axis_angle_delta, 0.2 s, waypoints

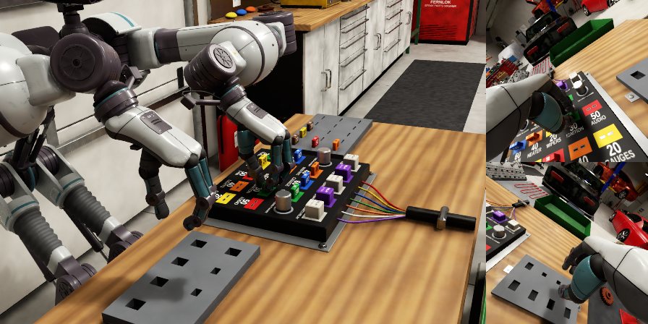R 803 -375 143, 0 0 -100, 99 11 0, 37, tips 22 30 153, 33 87 155, 9 86 154. L 776 -66 62, 5 1 -100, -99 -14 -5, 2, tips 22 -46 153, 35 -69 154, 11 -70 154. Base. Camera 1289 -915 525, -51 76 -39, 84 54 -4

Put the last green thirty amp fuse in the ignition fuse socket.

right position: 0.1 0.0 -0.1; gripper: 3.7; thumb: 0.0 0.0 0.0; index: 0.0 0.0 0.0; middle: 0.0 0.0 0.0
left position: 0.1 0.0 0.0; rotation: -0.44 0.59 -0.68 0.2; gripper: 0.2; thumb: 0.0 0.1 0.0; index: 0.0 -0.1 0.0; middle: 0.0 -0.1 0.0
base: 0.0 0.0 0.0
